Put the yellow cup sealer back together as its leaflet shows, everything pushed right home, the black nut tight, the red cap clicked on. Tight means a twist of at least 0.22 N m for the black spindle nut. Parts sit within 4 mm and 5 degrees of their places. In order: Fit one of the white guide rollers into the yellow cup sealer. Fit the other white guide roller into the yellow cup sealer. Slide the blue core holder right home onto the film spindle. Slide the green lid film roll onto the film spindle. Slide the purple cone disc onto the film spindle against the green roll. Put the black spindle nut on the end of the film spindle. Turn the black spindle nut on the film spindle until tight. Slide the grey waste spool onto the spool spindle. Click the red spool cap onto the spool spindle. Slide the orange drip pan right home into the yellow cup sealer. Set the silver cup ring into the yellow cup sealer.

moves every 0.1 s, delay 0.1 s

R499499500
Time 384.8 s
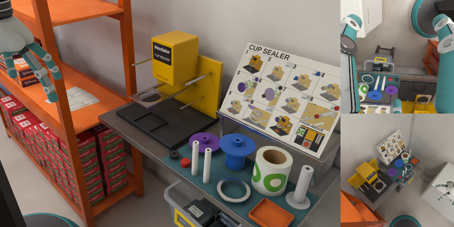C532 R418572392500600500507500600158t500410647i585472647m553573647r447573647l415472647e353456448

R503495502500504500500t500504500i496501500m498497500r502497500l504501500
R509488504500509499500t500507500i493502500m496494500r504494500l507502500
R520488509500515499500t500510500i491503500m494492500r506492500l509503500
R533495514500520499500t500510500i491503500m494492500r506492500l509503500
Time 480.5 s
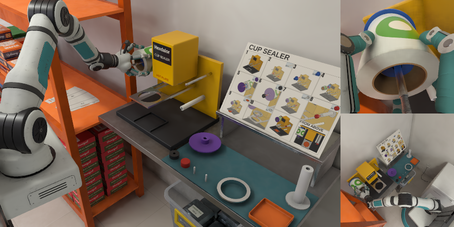C532 R463641594575526561500592460117t500434647i562480647m540554646r461554647l439480647e408557479

R501497500501500499500
R501498500500500500500t500515499i475509497m484478498r517482498l523504498
R501498499t500501500i498501500m498498500r502498500l502500500
R500498498t500499500i501500500m500500501r500500501l499500500
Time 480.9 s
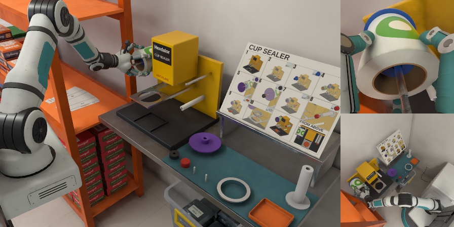C532 R463641595575527561500592460118t500434647i562480647m540554646r461554647l439480647e408557479

Rm500499500
Rt500499500i500499500m500499500r501499500l500499500
Rt500499500i501499500m500499500r501499500l500499500
Rt500495500i504498500m502502500r499502500l496498500
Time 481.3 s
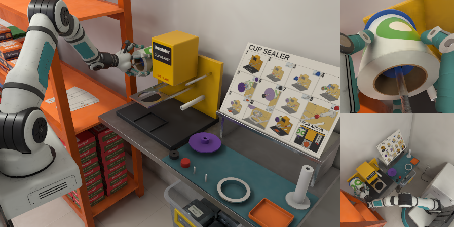C532 R463641595575526561500592460123t500432647i564480647m541557646r459557647l437480647e408557479

Rt500493500i507497500m504505500r496505500l492497500
Rr496506500
Ri503499500m502502500r498503500l496499500
Rm499499500r500499500
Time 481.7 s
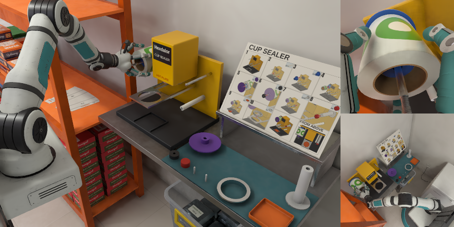C532 R463641595575526561500592460134t500426647i570477647m545561646r456561647l431477647e408557479

Rt500501500
hold
Rr501499500
hold
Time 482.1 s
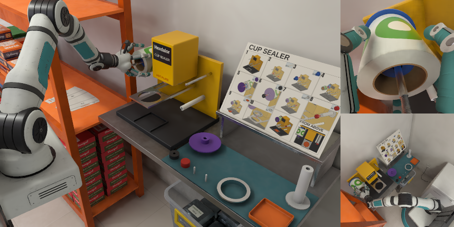C532 R463641595575526561500592460133t500426647i570477647m544560646r456560647l430477647e408557479

hold
hold
R492498491
R483498482t500501500i499500500m499498500
